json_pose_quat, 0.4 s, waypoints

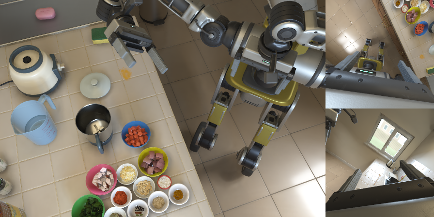R 403 -291 1361, 55 83 -2, 59 -38 71, 110. L 276 -43 1292, 0 0 -100, 0 -100 0, 110. Camera 768 -75 1941, -42 -20 -88, -44 90 1
{"right": {"position": [0.403, -0.291, 1.361], "rotation": [0.068, -0.451, -0.555, -0.696], "gripper": 0.110}, "left": {"position": [0.276, -0.043, 1.292], "rotation": [0.001, 1.000, 0.000, 0.000], "gripper": 0.110}}

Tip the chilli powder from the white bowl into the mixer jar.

{"right": {"position": [0.488, -0.361, 1.339], "rotation": [0.267, -0.588, -0.138, -0.751]}}
